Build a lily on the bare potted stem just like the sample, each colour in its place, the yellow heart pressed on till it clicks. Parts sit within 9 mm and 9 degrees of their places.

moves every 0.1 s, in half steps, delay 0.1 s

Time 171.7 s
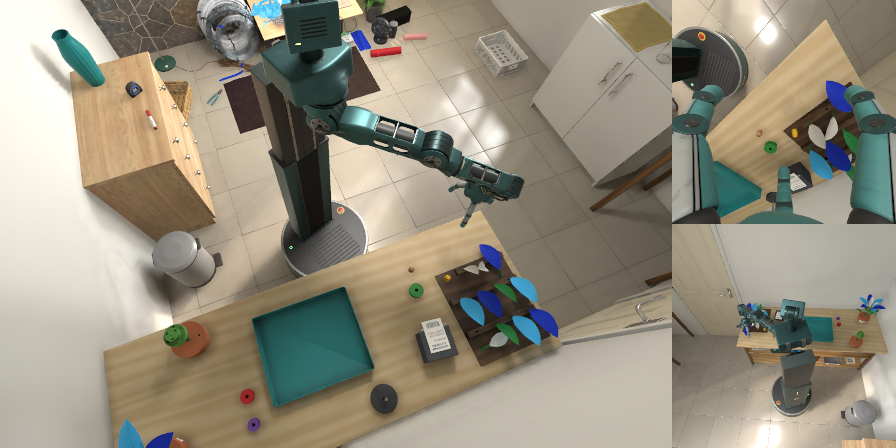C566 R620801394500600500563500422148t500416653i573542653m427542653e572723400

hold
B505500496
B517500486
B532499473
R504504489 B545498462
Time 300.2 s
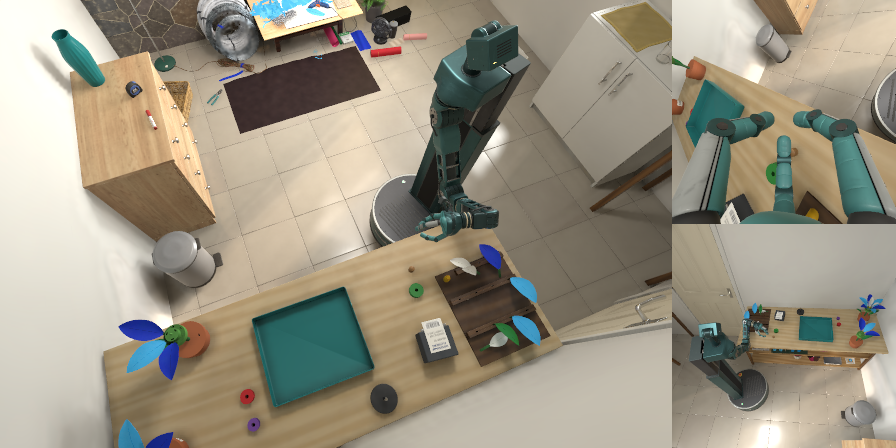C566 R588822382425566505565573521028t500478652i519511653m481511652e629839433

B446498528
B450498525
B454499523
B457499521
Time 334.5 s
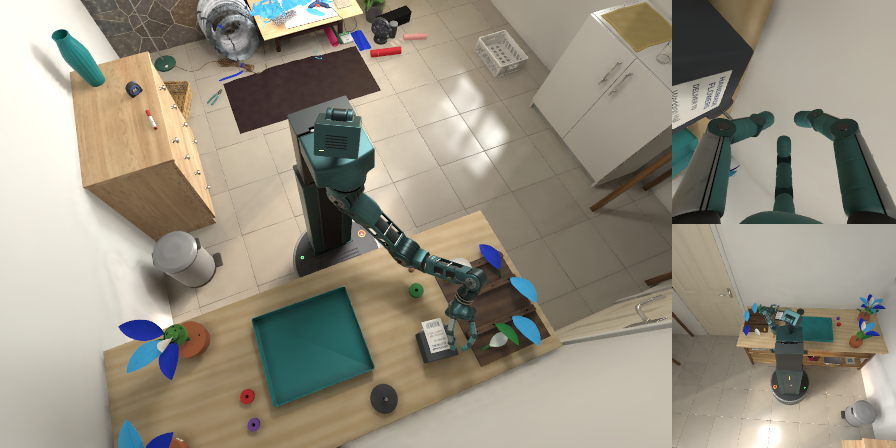C566 R606831278485527405515406471029t500478653i520511652m481511652e565823359

R578516603500510472500
R570518606503510473500
R564520609505510473500
R558522612505510475500
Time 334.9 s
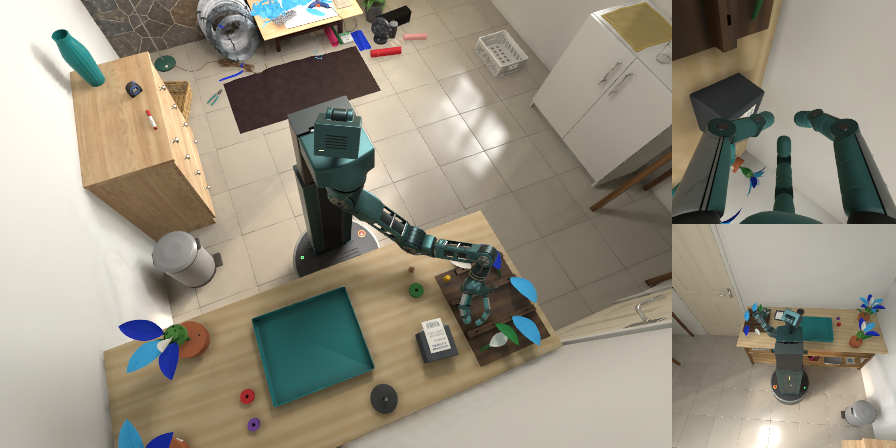C566 R622835301483532407494405469029t500478653i520511652m481511652e572822370

R551522615507512477500
R545524617507512477500
R539524618509512477500
R531524621509512479500
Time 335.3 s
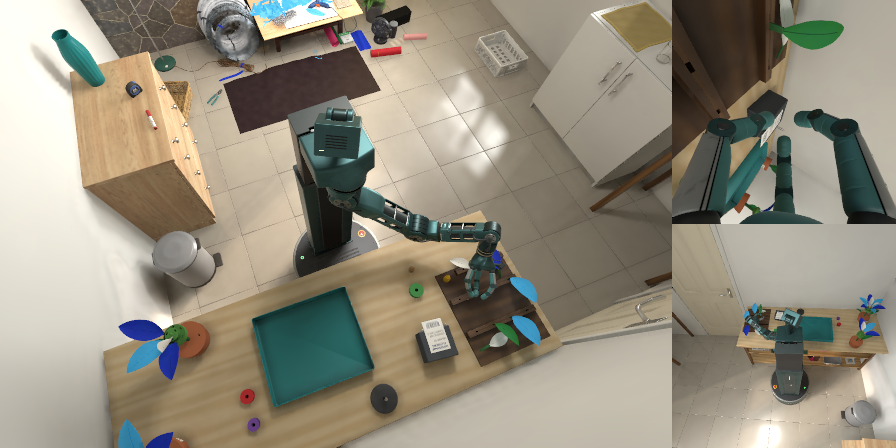C566 R632841326481539410475409466029t500478653i520511652m481511652e576820383

R525524622512512482500
R520526623512514482500
R515524619512514484500
R508524612512512486500
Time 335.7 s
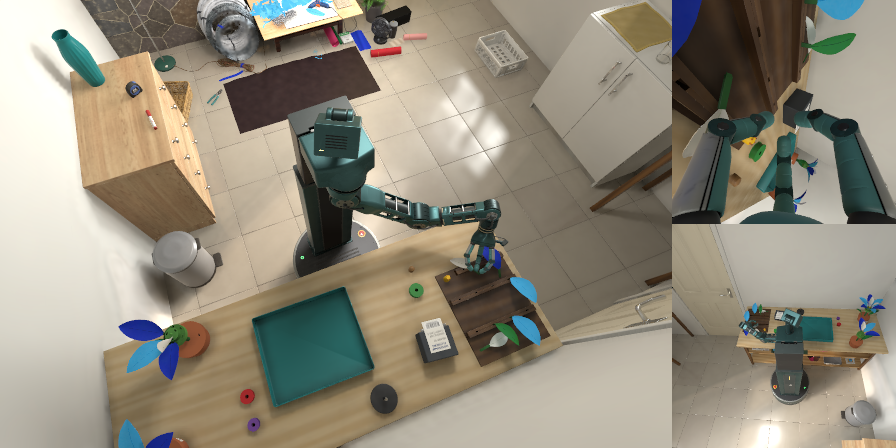C566 R636846352478549416460417462029t500478653i520511652m481511652e578819394

R503522600511512489500
R497522587511510491500
R494524563509508493500
R490532530507506495500
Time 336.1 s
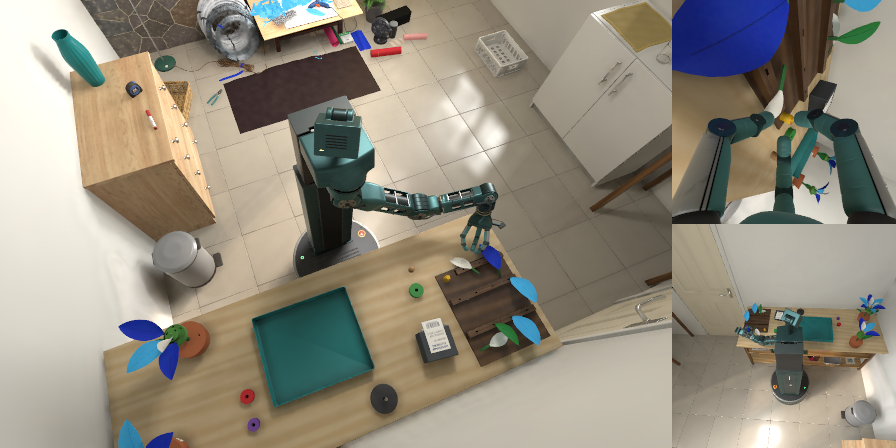C566 R636851371476557421451423459029t500478653i520511652m481511652e577819402

R489528507504504498500
R494514497502502498500
hold
hold
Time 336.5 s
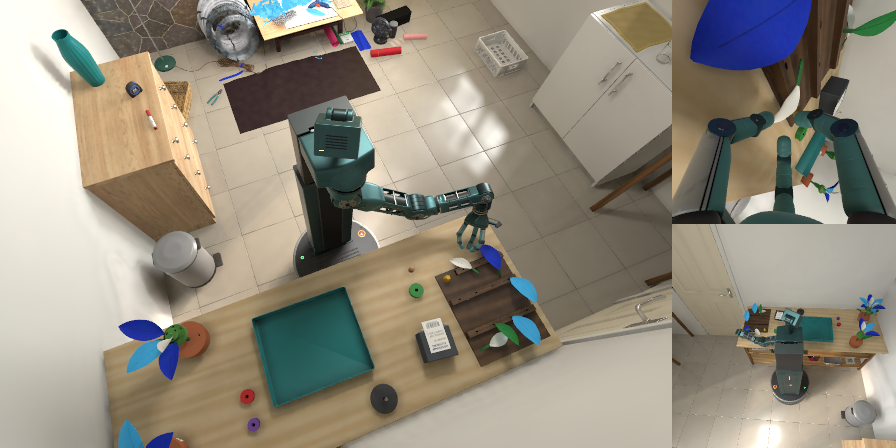C566 R635855372476559423449425459029t500478653i520511652m481511652e576821402

hold
R497508490
R494514481
R494512483
hold
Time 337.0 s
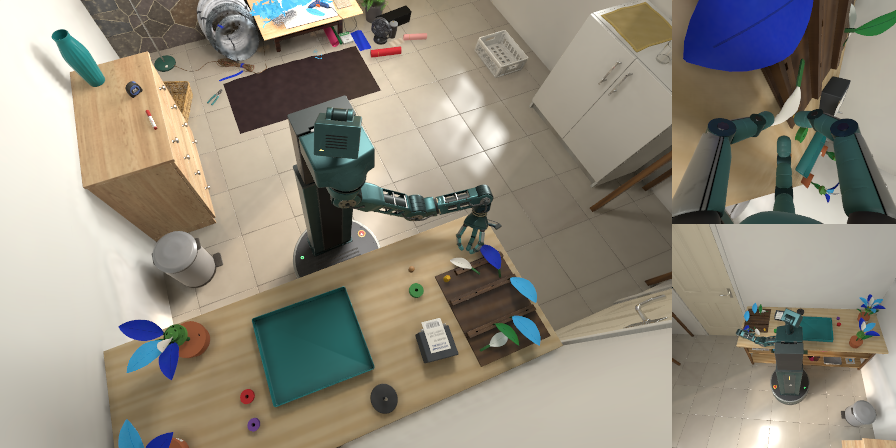C566 R634857370476559423449424459029t500478653i520511652m481511652e574823401

hold
hold
R497508490t500501500i499500500
R493516479500502498500t500505498i495497498m505497498
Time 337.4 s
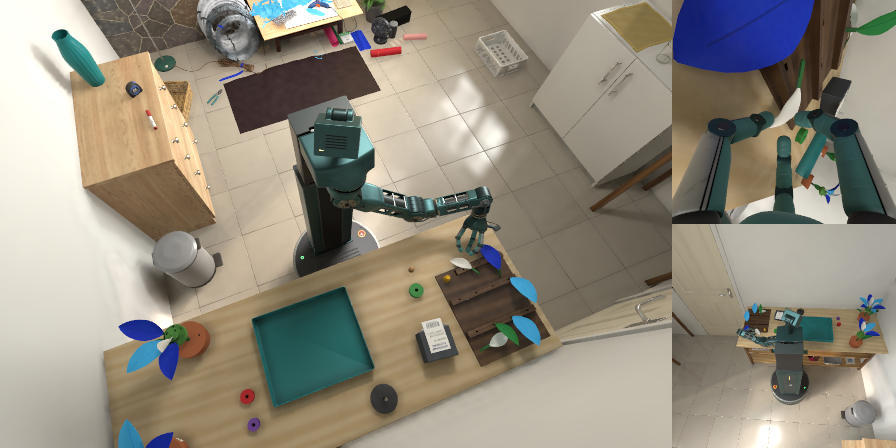C566 R634857369476559423449424459029t500478653i520511652m481511652e574823400

R490520471t500503500i498499500m502499500
R490520471t500502499i498499499m502499499
R491518475t500504499i495497498m504497498
R494516481t500500501i500500501m500500501
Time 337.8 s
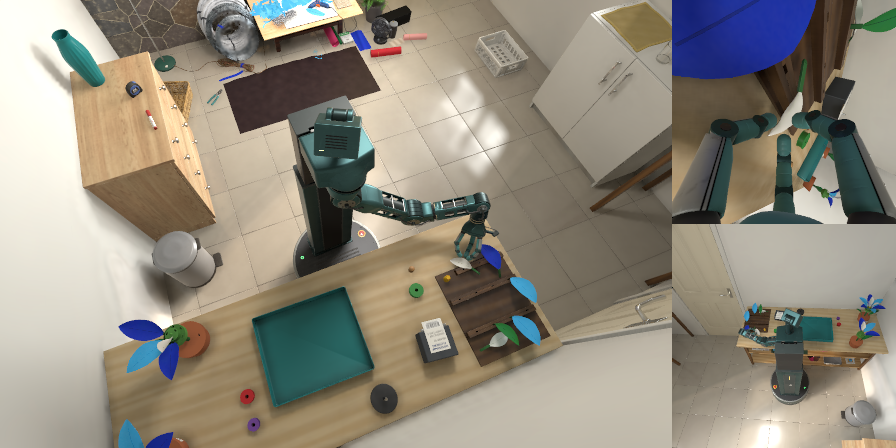C566 R632862363475559423448425459022t500481652i517510652m483510652e572827397

R497510488t500503499i497498499m503498499
R497506492t500498501i502501502m498501502
hold
R500502498
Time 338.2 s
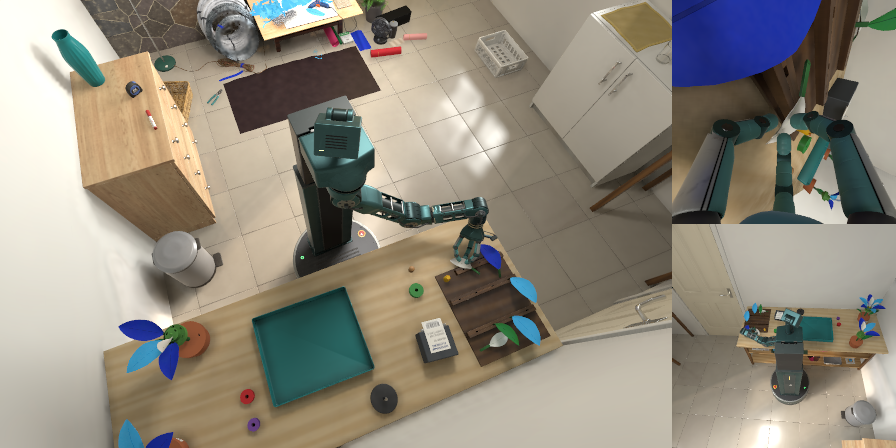C566 R631864361476559423448425459019t500483652i516509652m485509652e571828396

hold
hold
Rt500502500i497498500m502499500
Rt500505500i495497500m504497500
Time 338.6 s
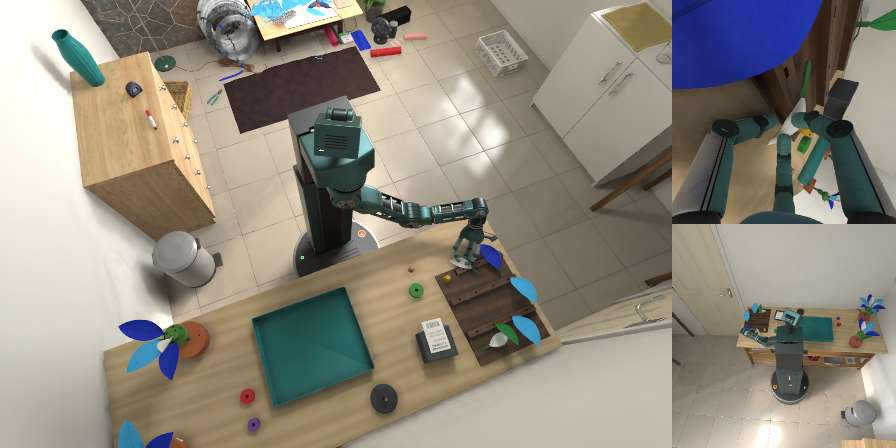C566 R631864361475559423448425459021t500481652i516509653m484509653e571828396

hold
Rt500505500i500500499m505497500
Rt500505500m501500500
Rt500503500
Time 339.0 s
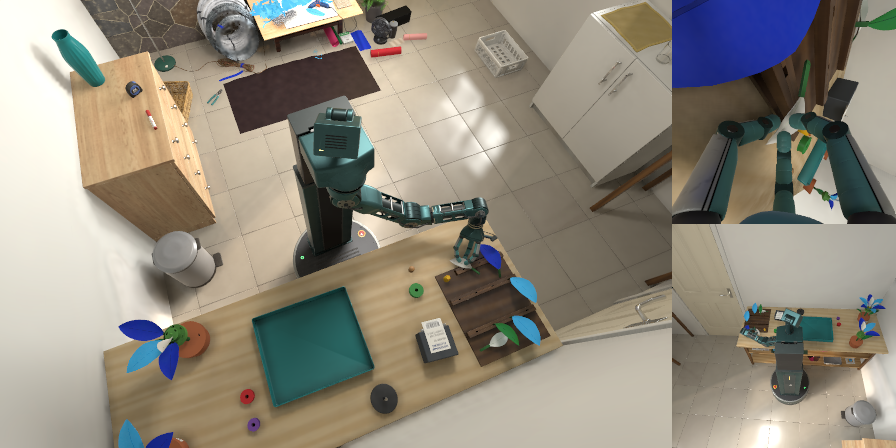C566 R631863361476559423448425459013t500487653i514508652m487508653e571827396

Rt500502498i494497498m505497497
Rt500504497i489494496m510494495
R500500498t500507496i487492494m513492493
R500494500
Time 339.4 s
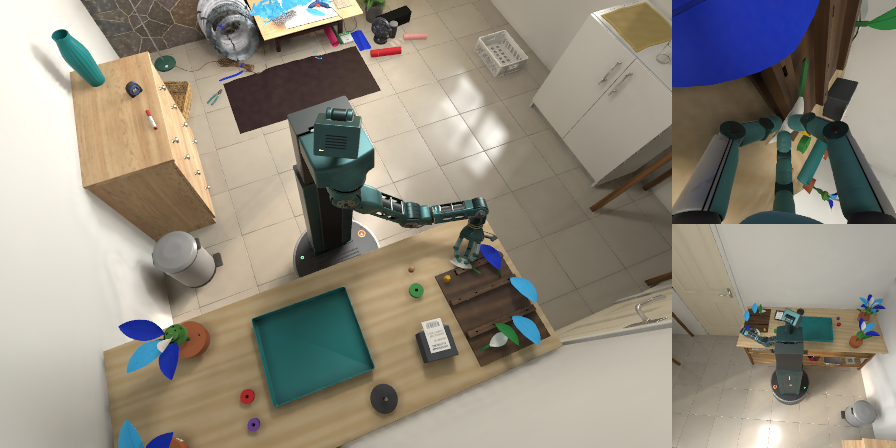C566 R631863361475558423448425460007t500488652i510506651m490506652e571827396

R502488500
R502478500i493496496
R502468500i495497497m506496496
R500464500t500507496
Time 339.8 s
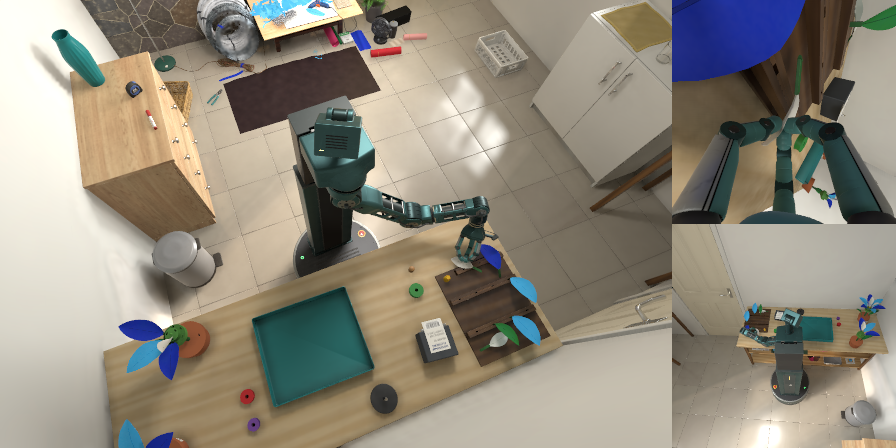C566 R631859361476559423448425459002t500489651i507504650m493504650e572827396

R498466500
R500478500
hold
hold
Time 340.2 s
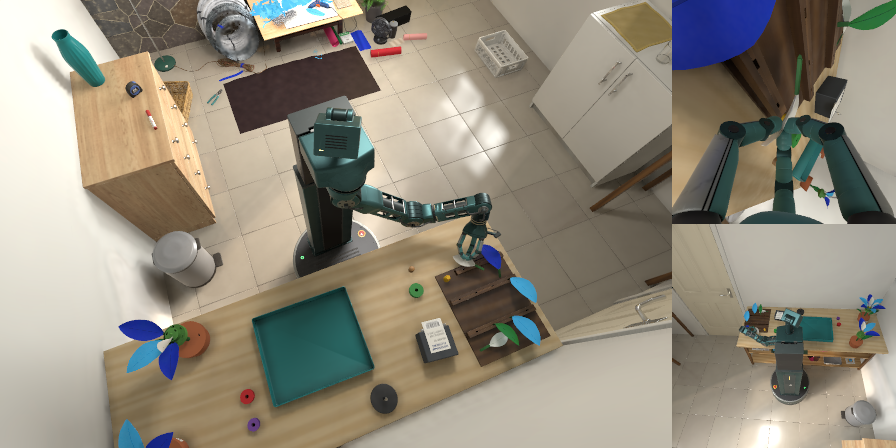C566 R631854361476559423448425459002t500489651i507504650m493504650e573825396

hold
R498488470
R496476438500500498500
R491468412499502496500
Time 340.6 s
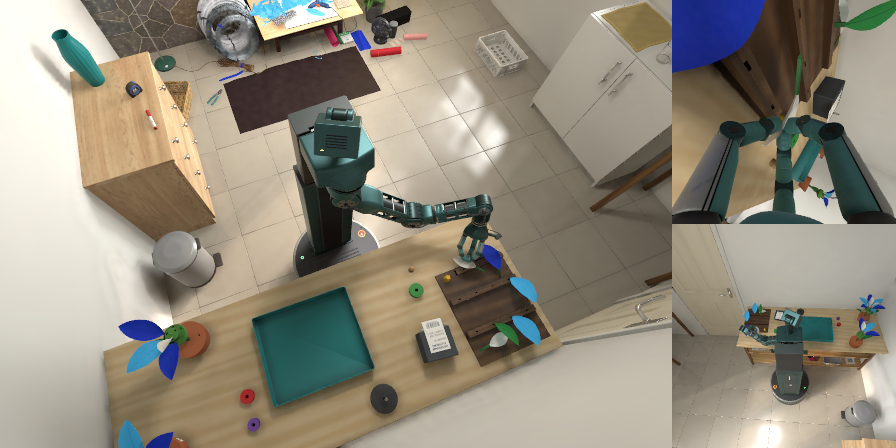C566 R631852355476559423448425459002t500489651i507504650m493504650e573825393

R485464399499502496500
R478460390497502494500
R473456384497502494500
R465454385496502497500
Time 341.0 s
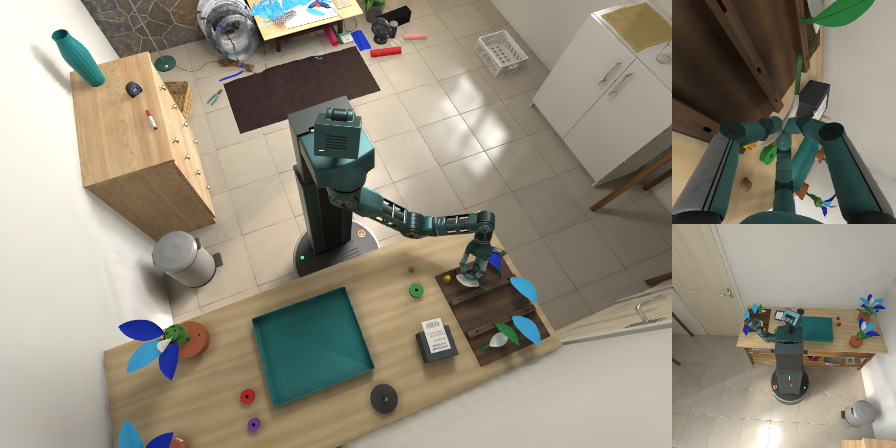C566 R627843332477559423444427461002t500489651i507504650m493504650e572825381

R459454386496502497500t500507497i495496498m506495497
R452458389494500497500i495496498m506495497
R444460390494500499500i495496498m506495497
R436466395492500499500i495496497m506495496
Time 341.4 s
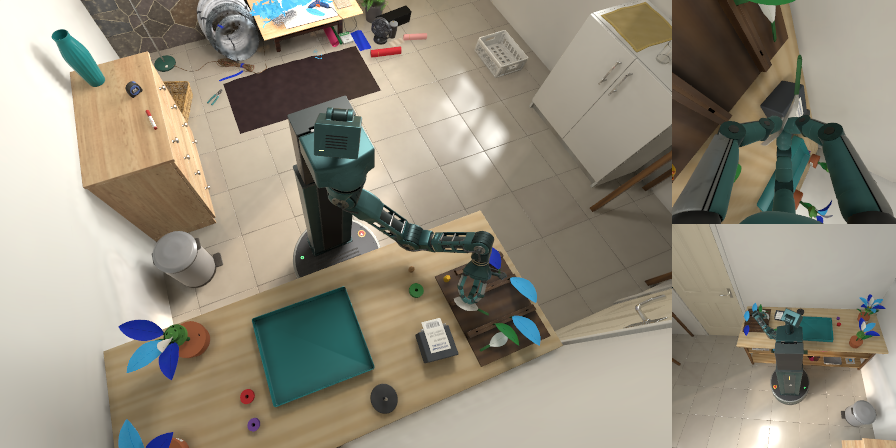C566 R617834307478557421443427464002t500489651i507504650m493504651e568825368

R432468396492500501500i495496497m506495496
R427474400492498503500i495496497m506495496
R421476403492498503500i495496497m505495496
R414480408493498505500i496496497m505495496
